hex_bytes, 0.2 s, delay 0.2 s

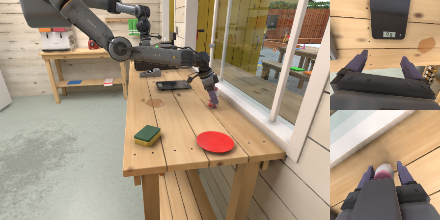R 247 362 892, 41 91 -9, -22 1 -98, 66. L -103 241 1255, 14 98 -14, -1 -14 -99, 94. Base. Camera 1312, 0 43 90, 100 1 0

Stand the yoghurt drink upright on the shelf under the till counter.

8008008008008008008D9800800800800800800000800800800
